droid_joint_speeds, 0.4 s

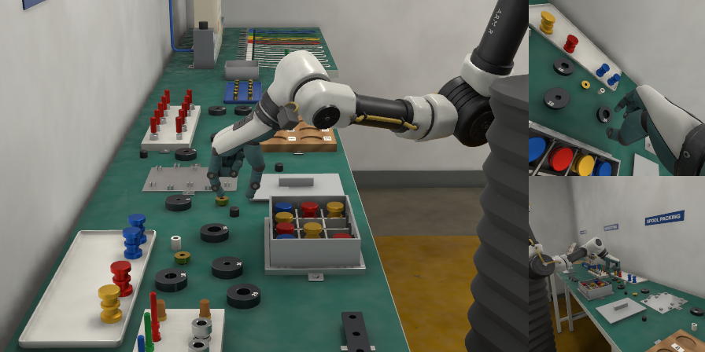R joints -1 19 107 -5 -74 29, 428 -385 95, -2 -12 -99, 90 -43 3, 19, tips 15 23 124, 15 71 125, 6 43 73, -10 40 65, -22 40 58. Torso joints 434. Base. Camera 828 706 551, -36 -87 -35, -92 39 0

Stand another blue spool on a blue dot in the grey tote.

[0.60, 0.08, -0.67, 0.70, 0.29, -0.86, 0.80, 0.000, 0.000, 0.000, 0.000, 0.000, 0.000, 0.000, -0.001, 0.003, 0.000, 0.000, 0.000, 0.002, -0.001, 0.003, 0.000, 0.000, 0.000, 0.000]
